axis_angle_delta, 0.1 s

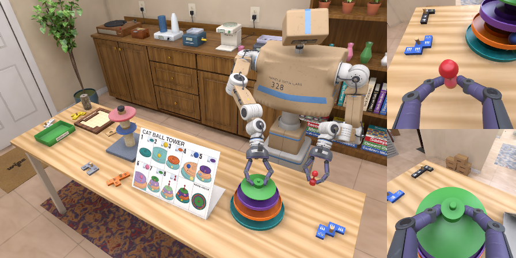R 654 67 916, 71 39 -59, 48 -87 1, 33, tips 0 -23 145, 0 26 146. L 462 241 843, 72 0 -69, 0 -100 0, 18, tips 0 16 145, 0 -19 146. Base. Camera 1415 327 1754, -66 -48 -58, -54 84 -8

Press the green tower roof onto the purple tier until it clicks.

right position: 0.0 0.0 -0.4; rotation: -0.40 0.91 0.09 1.8; gripper: 1.8; thumb: 0.0 2.8 -1.2; index: 0.0 -4.3 -2.2
left position: 0.2 0.0 -0.1; rotation: 0.58 0.81 -0.06 0.1; gripper: 0.3; thumb: 0.0 -2.6 -1.3; index: 0.0 4.1 -2.5
base: 0.0 0.0 0.0
